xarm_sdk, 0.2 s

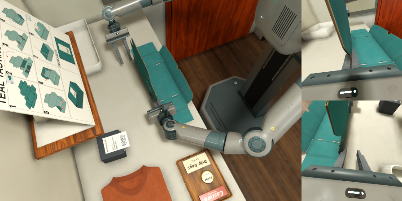R 714 -325 852, -2 67 -74, 100 2 0, 41. L 662 -58 850, 1 -94 -35, -100 -1 0, 3. Base. Camera 805 488 1887, -11 -45 -89, -93 36 -7
right.set_servo_cartesian([714.2, -325.2, 851.7, -179.6, -42.0, 91.0])
right.set_gripper_position(271)
left.set_servo_cartesian([662.2, -58.4, 849.7, 179.5, -69.5, -89.0])
left.set_gripper_position(17)
base.move(0.0, 0.0, 0.0)

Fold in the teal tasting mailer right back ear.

right.set_servo_cartesian([696.0, -309.7, 848.0, -179.3, -44.1, 90.8])
right.set_gripper_position(463)
left.set_servo_cartesian([662.1, -58.1, 841.6, 179.9, -69.8, -89.5])
left.set_gripper_position(0)
